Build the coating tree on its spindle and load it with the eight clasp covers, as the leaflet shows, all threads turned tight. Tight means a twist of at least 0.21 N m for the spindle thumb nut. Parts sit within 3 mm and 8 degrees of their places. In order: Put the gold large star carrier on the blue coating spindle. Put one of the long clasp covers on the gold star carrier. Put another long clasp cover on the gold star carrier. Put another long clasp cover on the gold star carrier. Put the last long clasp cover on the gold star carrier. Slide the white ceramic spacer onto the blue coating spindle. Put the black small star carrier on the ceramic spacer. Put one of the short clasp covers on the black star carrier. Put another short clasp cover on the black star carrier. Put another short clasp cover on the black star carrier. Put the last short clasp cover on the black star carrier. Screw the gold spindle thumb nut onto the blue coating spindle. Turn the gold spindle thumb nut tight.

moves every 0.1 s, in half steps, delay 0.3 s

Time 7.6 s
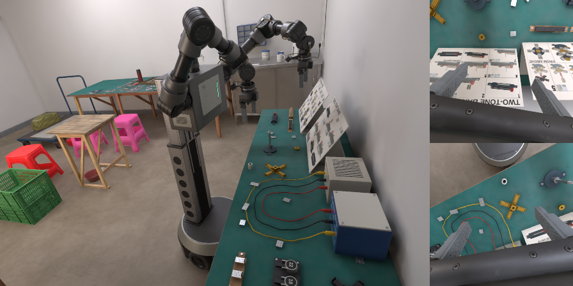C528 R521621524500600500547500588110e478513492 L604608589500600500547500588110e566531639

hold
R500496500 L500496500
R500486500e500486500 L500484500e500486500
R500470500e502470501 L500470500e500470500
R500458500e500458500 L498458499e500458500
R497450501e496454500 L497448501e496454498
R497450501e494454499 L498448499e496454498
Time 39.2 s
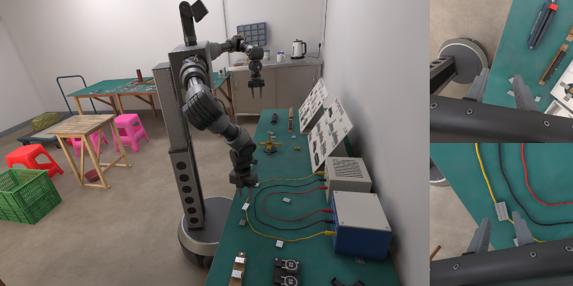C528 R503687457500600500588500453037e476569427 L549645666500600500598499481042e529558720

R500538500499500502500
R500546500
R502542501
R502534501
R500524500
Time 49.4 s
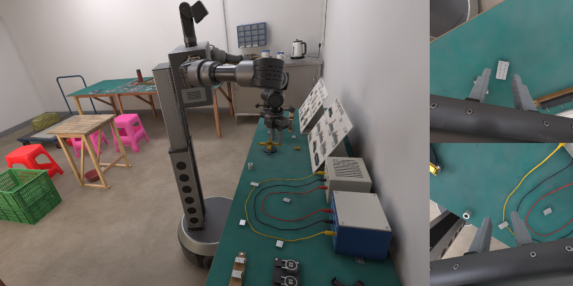C528 R548649505500600500556500417033e529555453 L562687631500600500581500559037e549588682

hold
hold
hold
hold
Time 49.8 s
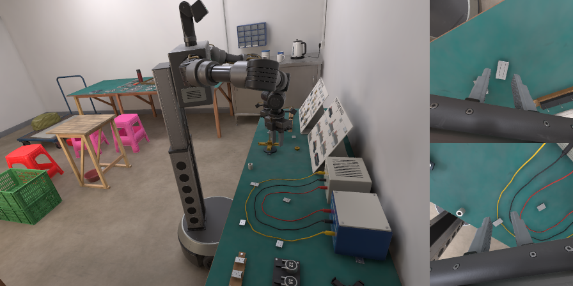C528 R548649501500600501555500417033e526554450 L562687631500600500581500559037e549588682

L503518499498496499500
L504536500498492499500
L504544502500492500500
R500500500 L502540501500494500500
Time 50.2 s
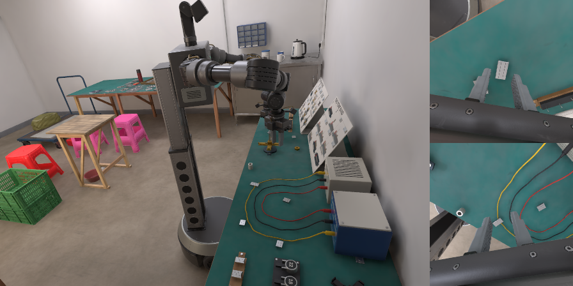C528 R548649501500600500555500417033e526554450 L562689631500600500580500559037e548589682

L500536500
L500526500
L500514500
hold
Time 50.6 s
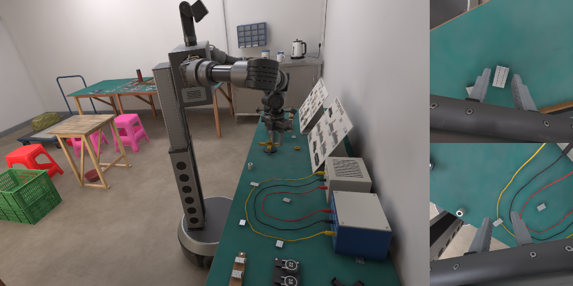C528 R548649501500600500555500417033e526554450 L563698632500600500578500563037e547595680

hold
hold
L500500500501500498463
hold
L500500500500500500500
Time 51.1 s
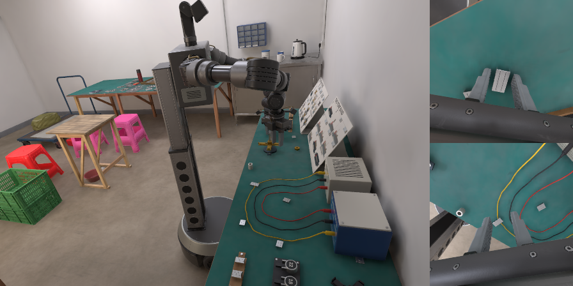C528 R548649501500600500555500417033e526554450 L563699631500600500578500563037e546596680

hold
hold
hold
L499486502
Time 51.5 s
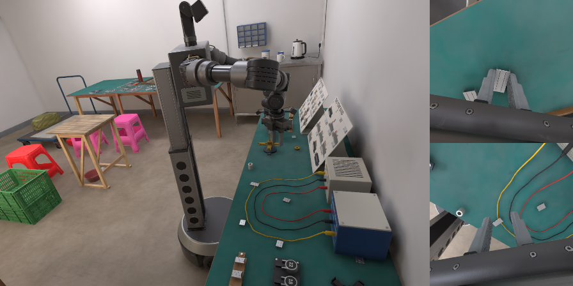C528 R548649501500600500555500417033e526554450 L563699631500600500578500563021e546596680

L499464502
L497438510500502500500
L490416527500506500500e505440541
L481408544500508500500e499430558
L474410561500510500500
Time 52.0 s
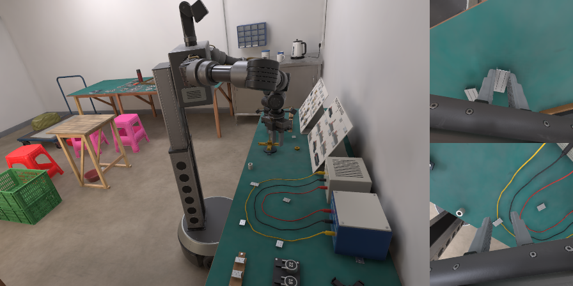C528 R548649501500600500555500417033e526554450 L563694632501600500578500563021e547592683

L471418573501512503500
L469424581501514503500
L469430581501512503500
L471440575500510500500
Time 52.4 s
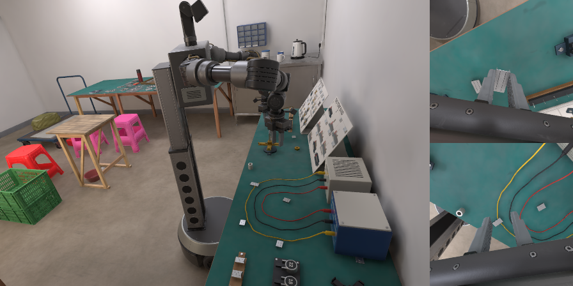C528 R548649501500600500555500417033e526554450 L559675642502600499582499558021e544578697

L475452564500508500500e458456557
L482464547502506501500e473454538
L489480528e488464519
L496492512
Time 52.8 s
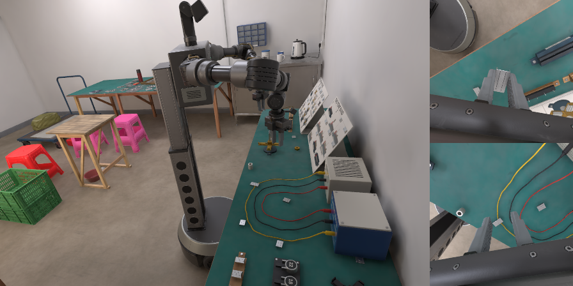C528 R548649501500600500555500417033e526554450 L553661659502600500586499551021e535567713

L499498502499500502500
L501498498
hold
B496500498
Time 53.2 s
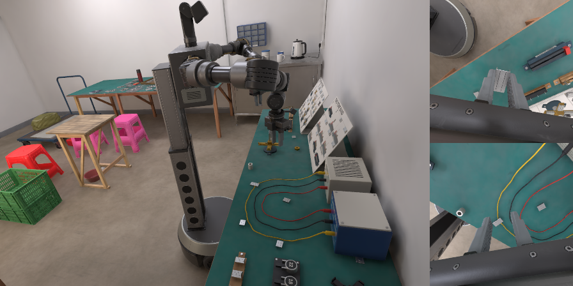C528 R548649501500600500555500417033e526555450 L550657664501600500587499549021e533563716

B484500492
B468500483
B456501476
B452501474
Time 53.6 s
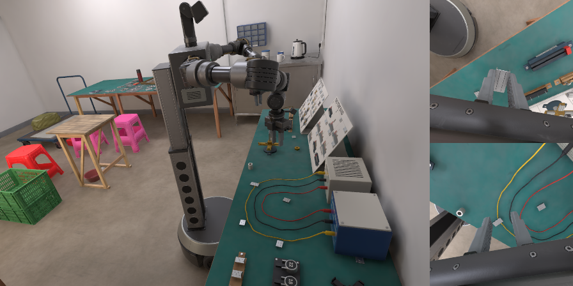C528 R547649500500600500555500416033e522555449 L550658663500600500587500549021e531563715

L488494498 B457501478
R500500500 B468501483
R512504502499500502500 B485500492
B496500495
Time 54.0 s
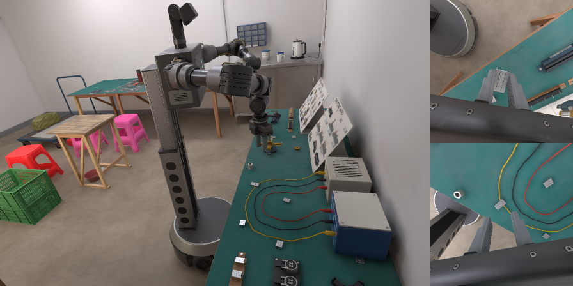C528 R521649494500600501549500413033e493555445 L535657656501600500590499543021e521563709

L512506502 B501500487
B501500473
L493494496 B500500461
R489498494 L492494494 B500500450
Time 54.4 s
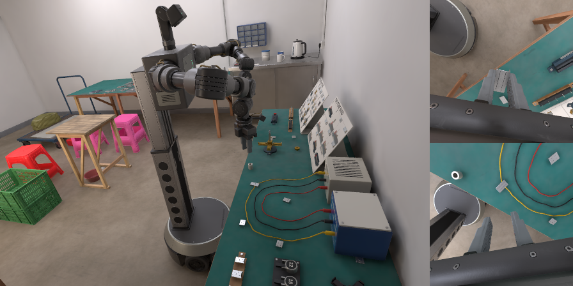C528 R513649492500600500546500411033e484555443 L532658654500600500592500540021e521563706

L498498495 B500500441
B500500435
B500500429
R497500501 L500500500 B500500425
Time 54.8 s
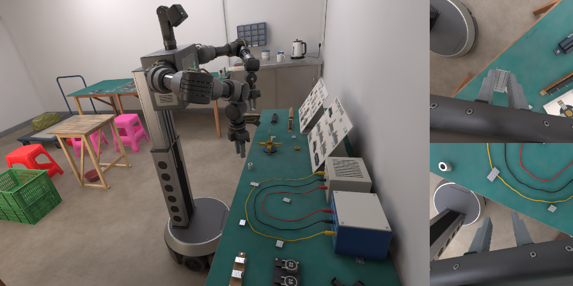C528 R499649481500600500534500406033e463555435 L539657638501600499596499527021e537563690

B500500423
B500500424
B500500427
B500500432
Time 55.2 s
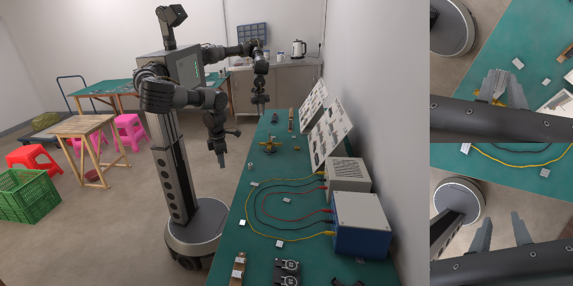C528 R474649466500600500513500401033e427555430 L549658611500600499600500506021e557563661

B500500439
B500500447
R502498501 B500500456
B500500467
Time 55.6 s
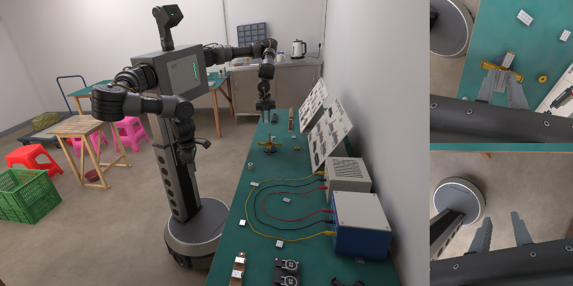C528 R446649457500600500491500400033e394555431 L550658582500600500599500484021e570563630

L501500503 B500500479
R504500502 B500500491
L502500505
hold
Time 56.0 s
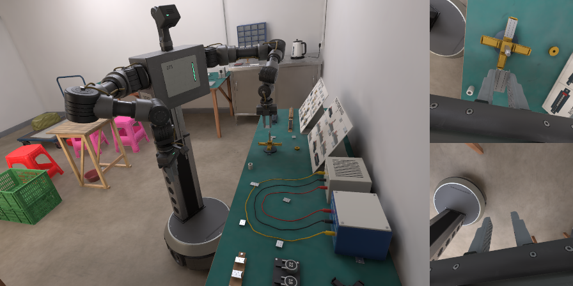C528 R430649454500600500479500402033e378555435 L548657566500600500596500472021e574563614

hold
hold
hold
L500518500
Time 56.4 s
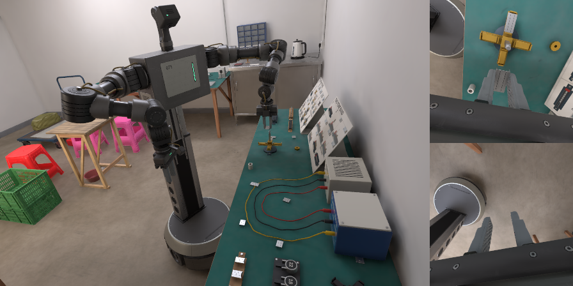C528 R429649455500600500478500402033e378555435 L549657566500600499596500471021e574563614

L502540501
L502564501
L500578500
L500578500
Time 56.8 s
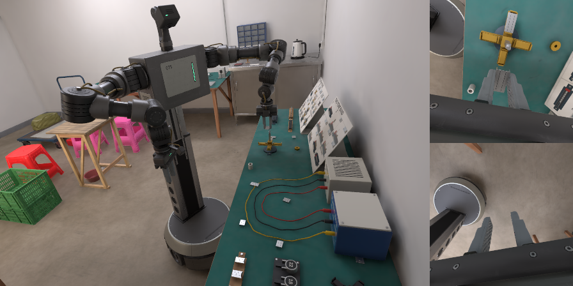C528 R429649454500600500478500402033e378555435 L548660565500600500596500471021e574566614

L500568500501500498500
L499552502
L497536501e497518494
L500518500e498506495
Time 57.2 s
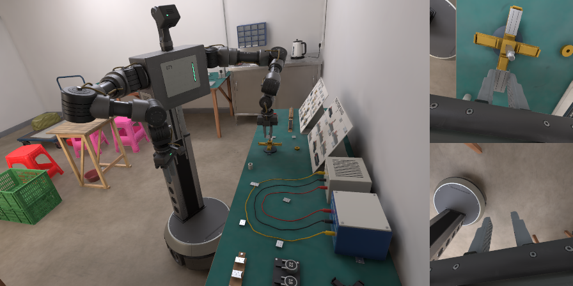C528 R429649454500600500478500402033e378555435 L549676565500600500596500471021e572576611

hold
L500500500
hold
hold
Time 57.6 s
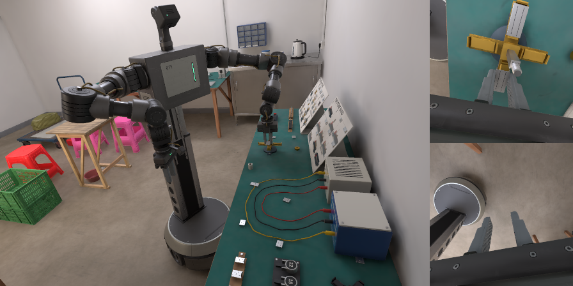C528 R429649454500600500478500402033e378555435 L549682565501600500596499471021e572579610

L504502502499498502500
L506506501
L506512501
L502516501
L500518500
L500516500
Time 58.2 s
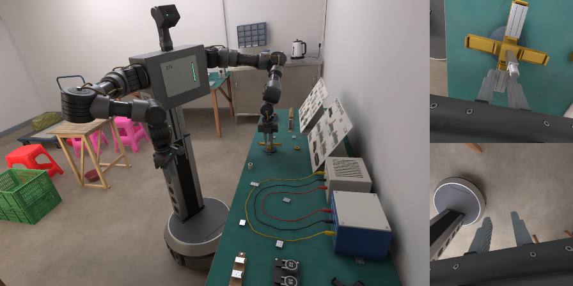C528 R429649454500600500478500402033e378555435 L549683565500600500596500472021e572580611

L500516500
L500514500
L499508502
hold
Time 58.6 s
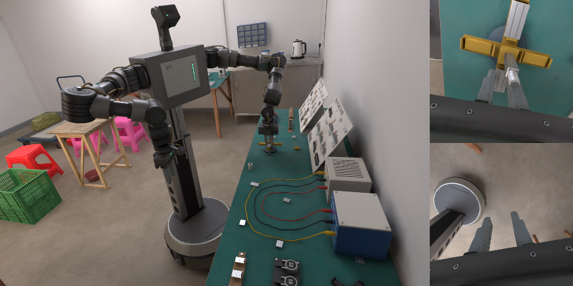C528 R429649454500600500478500402033e378555435 L550687565500600500596500472021e571582611

L499502502
hold
L500502500500500500516
hold
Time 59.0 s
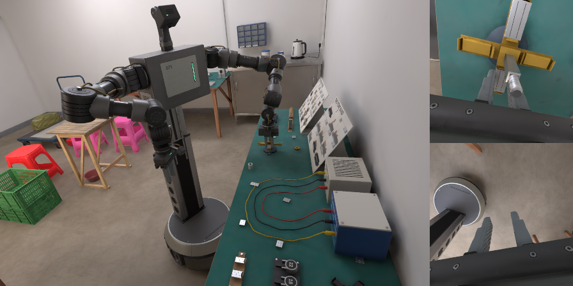C528 R429649454500600500478500402033e378555435 L550689565500600500596500472021e571583611

hold
hold
L500496500
L498476499
L494456490500502500500
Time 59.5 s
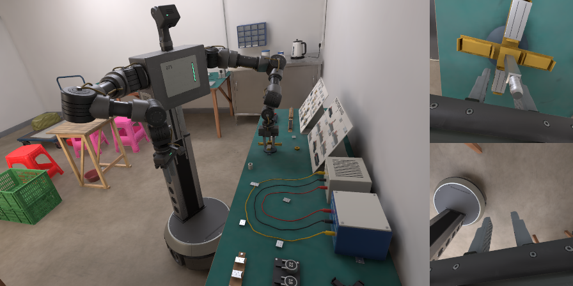C528 R429649454500600500478500402033e378555435 L550689565500600500596500472037e571583610

L481456458500516500500
L470466428500536500500e493478419
L466480414502552501500
L464488413502562501500
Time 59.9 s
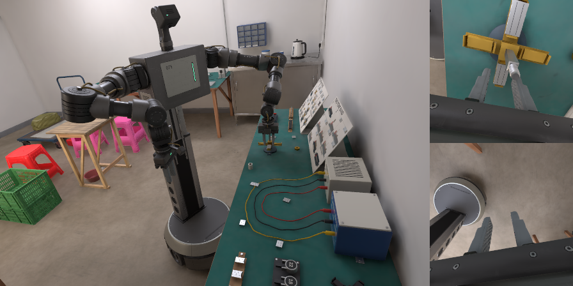C528 R429649455500600500478500402033e378555435 L548682562500600499595500467037e571579608

L463494420500568500500
L464496422498568499500
L467498421498568499500
L468500420500568500500
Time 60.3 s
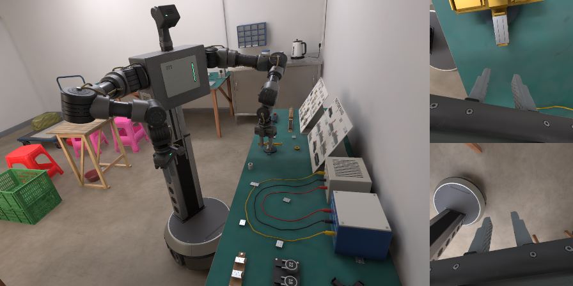C528 R429649454500600500478500402033e378555435 L540679544500600500571500430037e567577588

L466500419500568500500e456488413
L464500418500568500500
L464500418498568499500
L465500420498568499500
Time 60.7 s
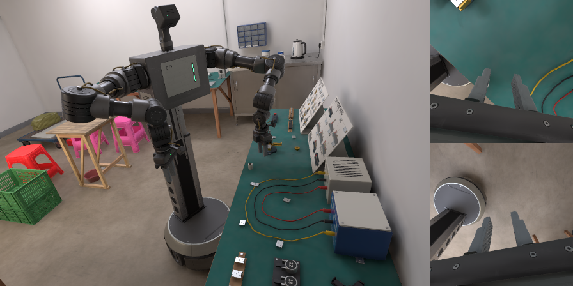C528 R429649455500600500478500402033e378555435 L533679527500600500528500404037e559576570

L467504421498568499500
L467510421500564500500
L466518423500554500500
L469524427498542499500
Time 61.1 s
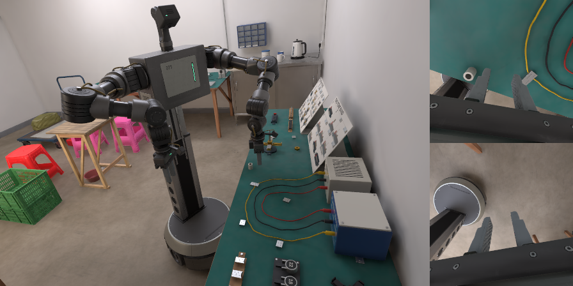C528 R429649454500600500478500402033e378555435 L526679509500600500478500403037e547574554

L477532449498524499500
L487532473
L496522491
hold
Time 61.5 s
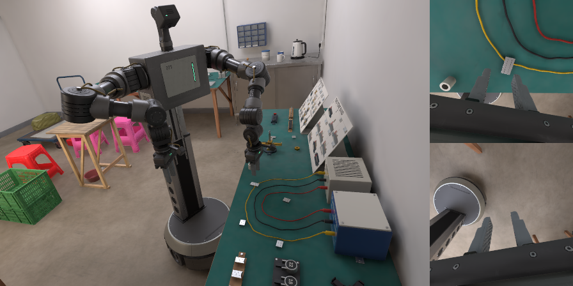C528 R429649454500600500478500402033e378555435 L519684494500600500449500414037e533578542

hold
L500500500
hold
L500504500
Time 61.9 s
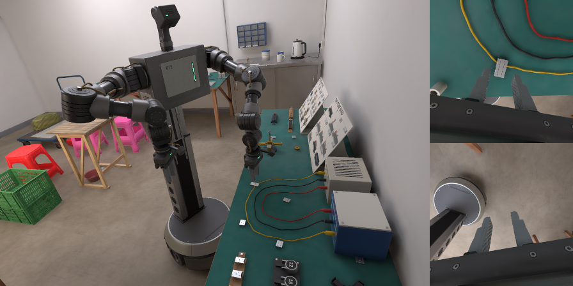C528 R429649455500600500478500402033e378555435 L519687493500600500449500414037e530581541

L500520500
L503536499
L503542499500502500500
L503542499
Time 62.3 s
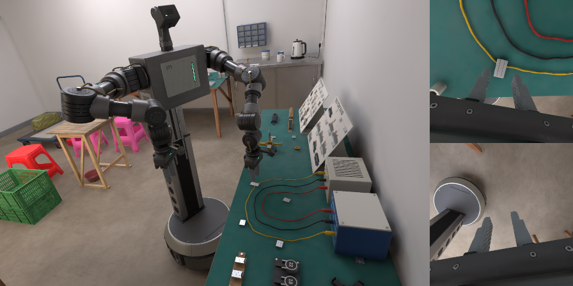C528 R429649454500600500478500402033e378555435 L519689493500600500449500414037e530582541

L501534498
L500526500
L500514500
hold
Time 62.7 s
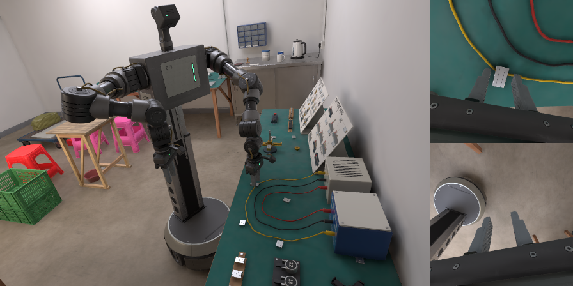C528 R429649454500600500478500402033e378555435 L519698493500600500448500415037e525589541

hold
L500498500500500500463
hold
hold
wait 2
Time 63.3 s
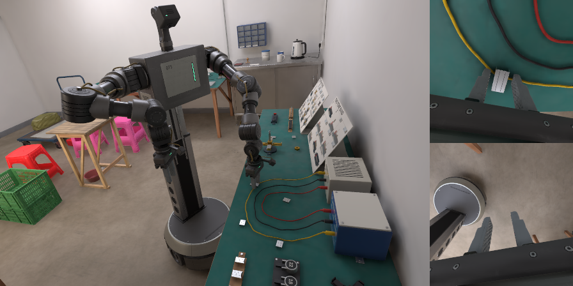C528 R429649454500600500478500402033e378555435 L519699493500600500448500415037e524591541

hold
L500498500
L500478500
L500452500
L503424506500498500500
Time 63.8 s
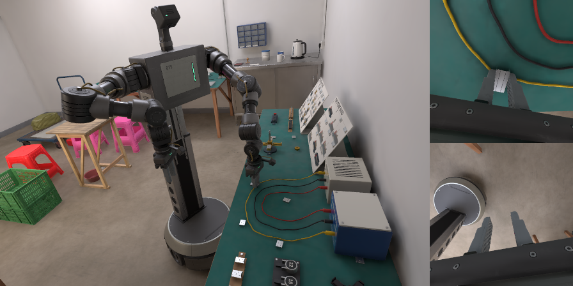C528 R429649454500600500478500402033e378555435 L519699493500600500448500415021e524590541

L507404513500496500500
L515398526500494500500
L523402542502492501500
L535416562502492501500
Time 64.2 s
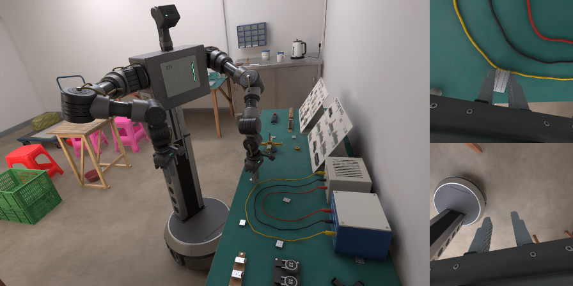C528 R429649454500600500478500402033e378555435 L520687493500600499449500414021e533579542

L546434576502492501500
L552456589502492501500
L555476597502490501500
L558490601502490501500
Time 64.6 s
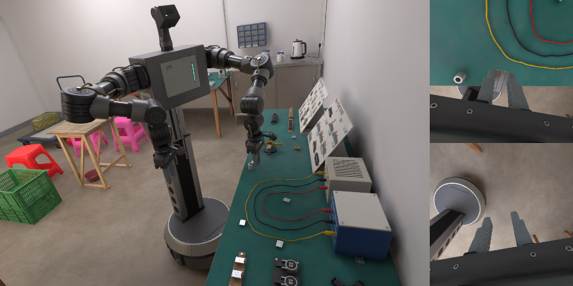C528 R429649454500600500478500402033e378555435 L525668503501600499453500412021e548565553

L558498601502492501500
L557500598502492501500
L557500598500492500500
L559500599500492500500e540490600
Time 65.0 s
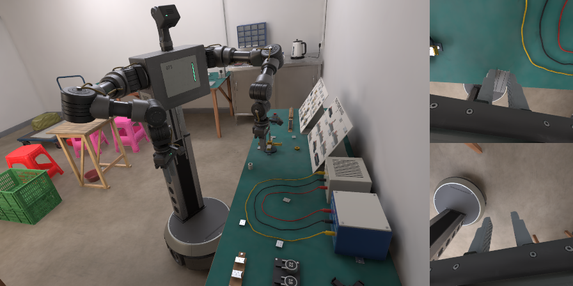C528 R429649454500600500478500402033e378555435 L537663524500600500459500409021e562562573

L558500601500492500500e534488602
L557500598500490500500e526492604
L555506597502492501500e521498602
L552522591502492501500e511508594
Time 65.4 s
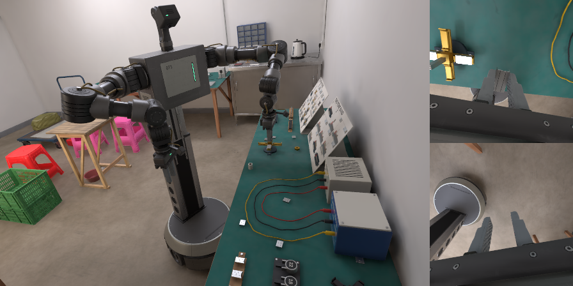C528 R429649454500600500478500402033e378555435 L550663545500600500465500406021e571560594

L547544582500492500500e505534584
L534564556e500556556
L518576530e497556523
L508568511
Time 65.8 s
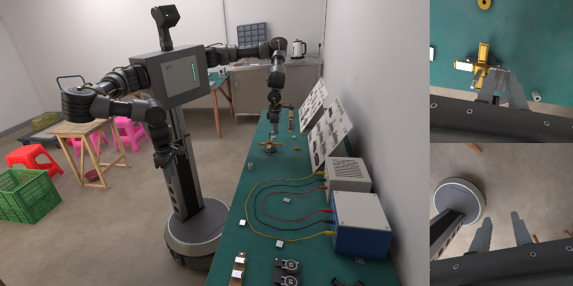C528 R429649455500600500478500402033e378555435 L561666565500600500471500404021e574563615

L502546501
L498522499
hold
hold
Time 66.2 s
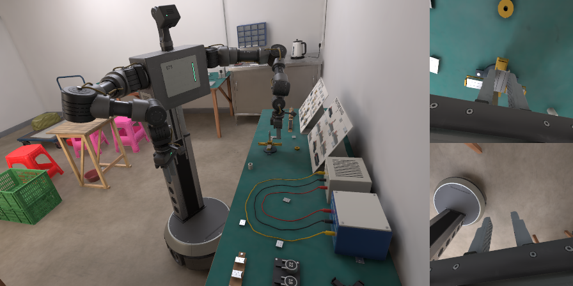C528 R429649455500600500478500402033e378555435 L565681571500600500472500404021e573572617

hold
L501510503
L501520503502498501500
L499522502
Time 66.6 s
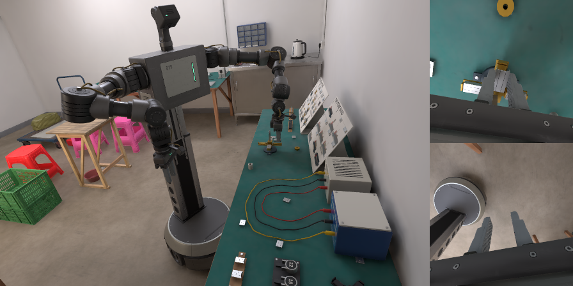C528 R429649455500600500478500402033e378555435 L565682571500600500472500404021e573573617

L500518500
L500516500
L500516500
hold
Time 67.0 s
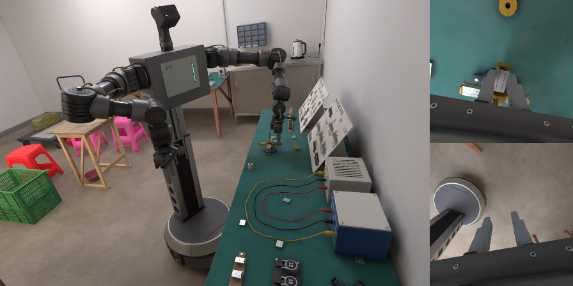C528 R429649454500600500478500402033e378555435 L565686571500600501473500404021e573576616

hold
hold
L499502502501500498516
hold
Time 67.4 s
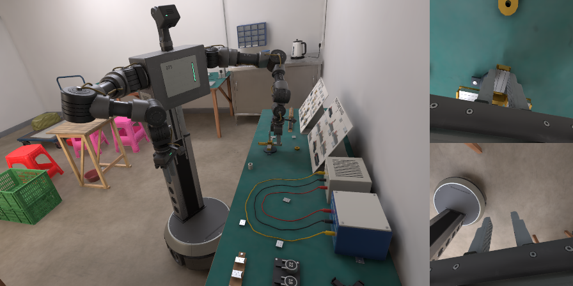C528 R429649454500600500478500402033e378555435 L565688571500600500473500404021e572577616

hold
hold
hold
hold
L500496500
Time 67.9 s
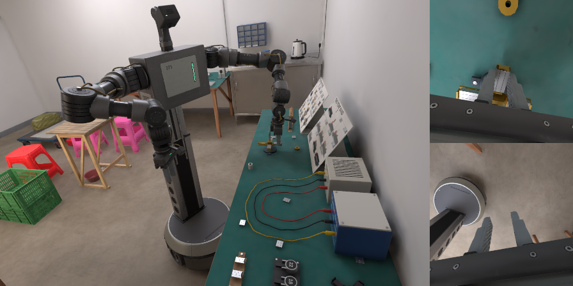C528 R429649454500600500478500402033e378555435 L565688571500600501473501404021e572577615

L501480503498500499500
L505464512
L505464541498504499500
L504474574500506500500
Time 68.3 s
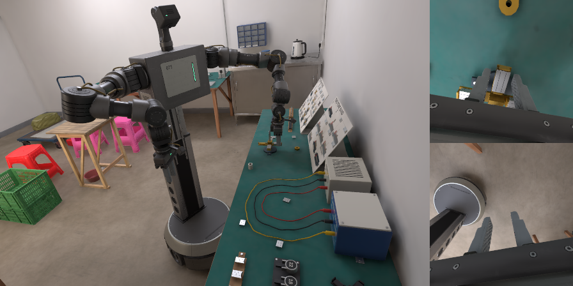C528 R429649454500600500478500402033e378555435 L565688571500600501473501404037e573576616

L502486594500508500500
L501494600500512500500
L500500602500512500500
L503506597500512500500
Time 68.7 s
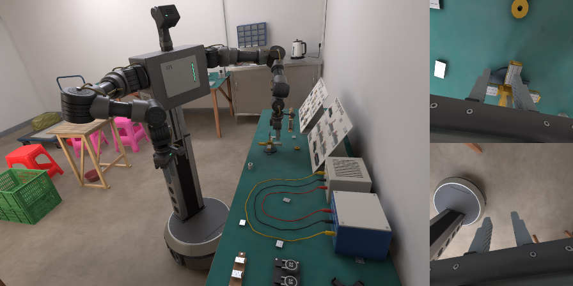C528 R429649454500600500478500402033e378555435 L566681582501600500470500405037e572572631

L502514590502510501500
L501520575502508501500
L501526550
L501528528e489518521
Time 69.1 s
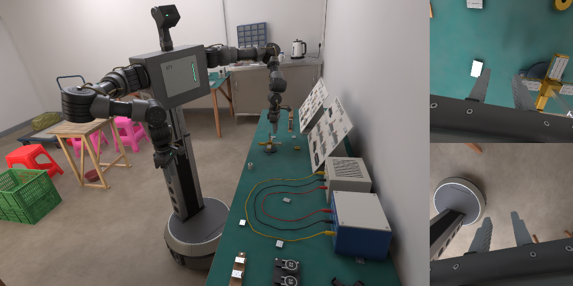C528 R429649455500600500478500402033e378555435 L566682603501600500461500408037e568570650

L501518512e494512511
hold
L501500498
hold
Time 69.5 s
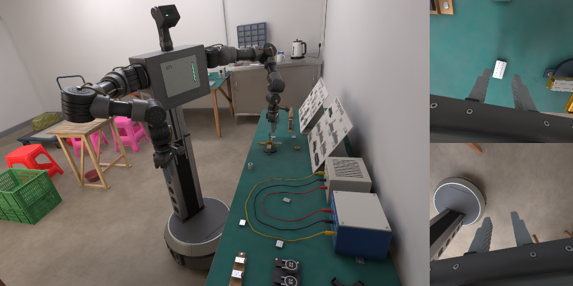C528 R429649455500600500478500402033e378555435 L566687613500600500459500409037e565573656

L500504500
L497518501499502502500
L494534499499504502500
L494542499
